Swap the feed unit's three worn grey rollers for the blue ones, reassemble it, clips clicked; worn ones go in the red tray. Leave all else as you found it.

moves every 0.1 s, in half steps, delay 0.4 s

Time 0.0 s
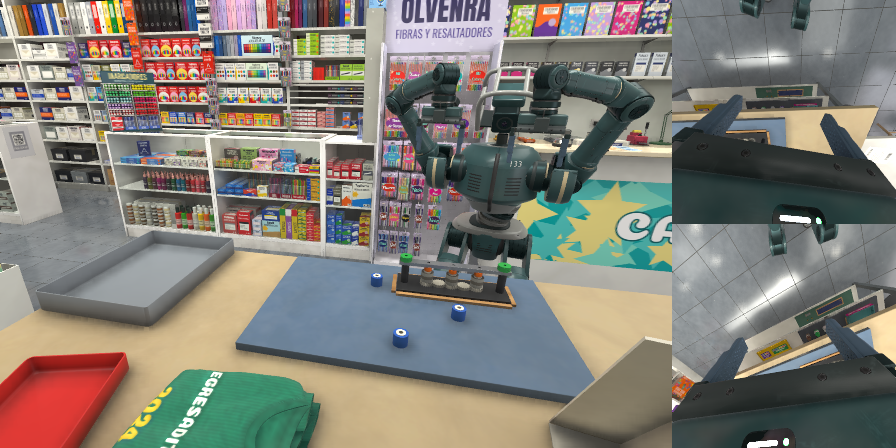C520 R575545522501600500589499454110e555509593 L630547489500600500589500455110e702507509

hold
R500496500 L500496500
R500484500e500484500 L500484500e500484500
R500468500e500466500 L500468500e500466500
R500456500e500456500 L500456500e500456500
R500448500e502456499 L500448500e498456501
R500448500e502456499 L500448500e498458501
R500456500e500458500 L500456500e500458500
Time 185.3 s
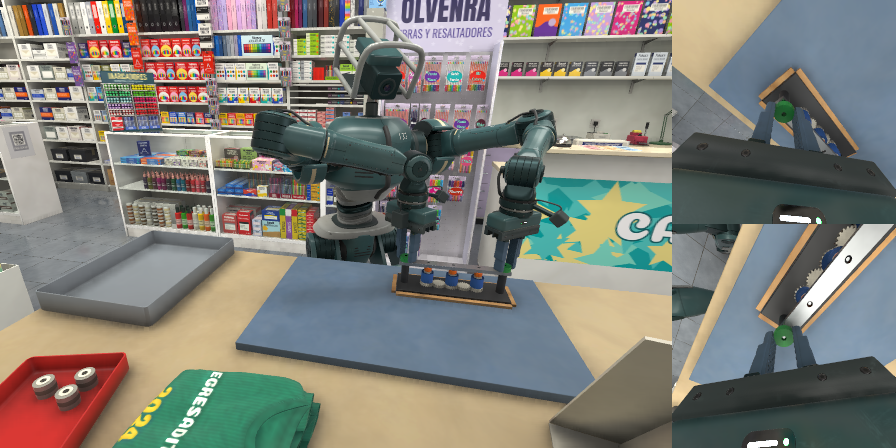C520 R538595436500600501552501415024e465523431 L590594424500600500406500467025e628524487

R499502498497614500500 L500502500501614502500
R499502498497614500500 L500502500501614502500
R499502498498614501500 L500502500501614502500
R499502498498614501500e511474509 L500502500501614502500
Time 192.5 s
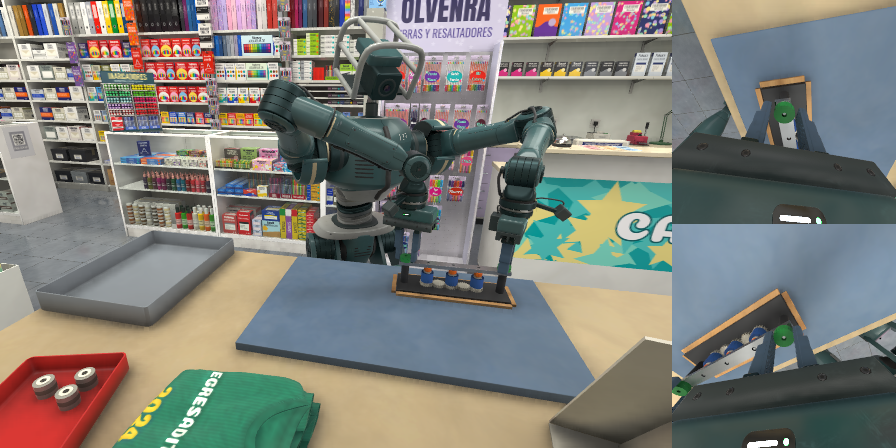C520 R538595436500600500413500550026e469510436 L590594424500600500455500411035e627522488

hold
hold
L500500500500500500493
hold
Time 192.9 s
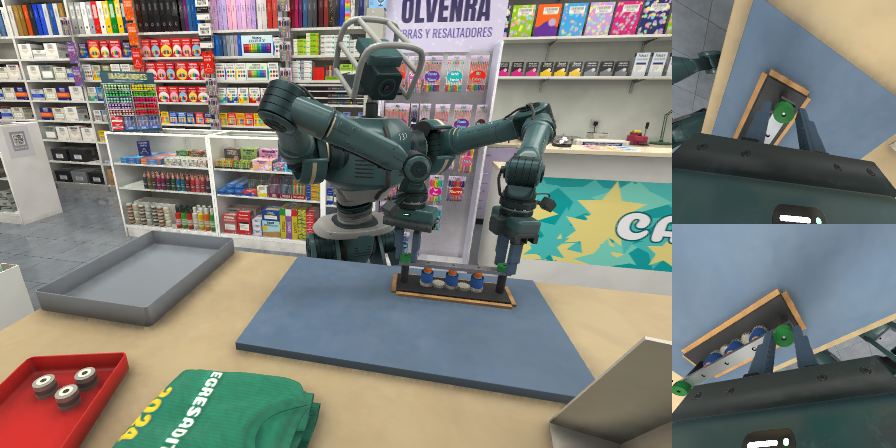C520 R538595436500600500413500550026e469510436 L590594424500600500509500400035e626520487

hold
L500500500500500500493
hold
hold
hold
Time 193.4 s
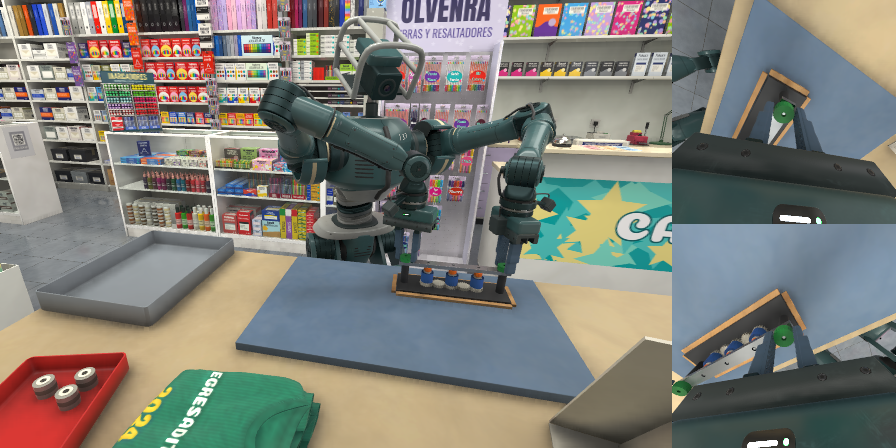C520 R538595436500600500413500550026e469510436 L590594424500600500510500400028e626520487

L500500500500500500493
L500500500500500500504
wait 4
L500500500500528500500
L500500500500550500500
L500500500500538500500
hold
L498500501500502500504
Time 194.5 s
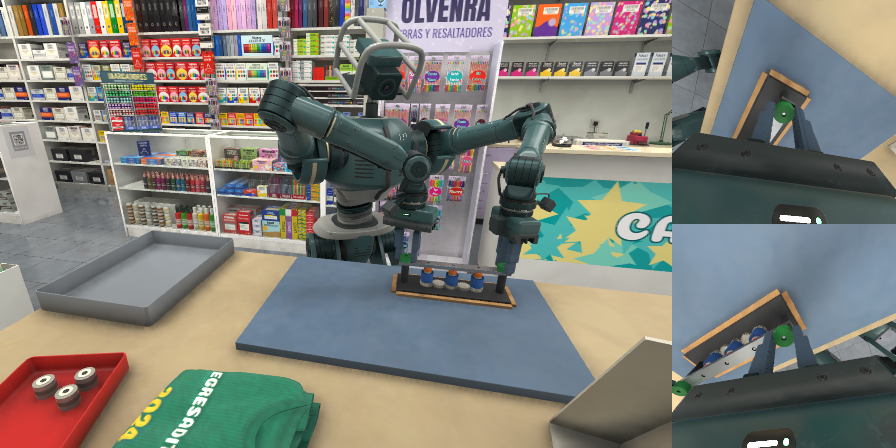C520 R538595436500600500413500550026e469510436 L590594424500600500510500400026e626520487

hold
hold
hold
hold
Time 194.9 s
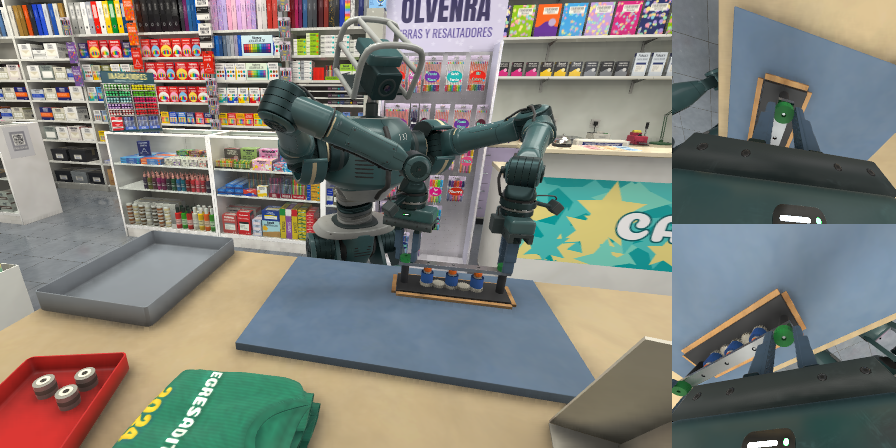C520 R538595436500600500413500550026e469510436 L590594424500600500485500401025e626521487

L498500501500528500500
L498500501500550500500
L498500501500540500500
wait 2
L500500500503530500500e497500497
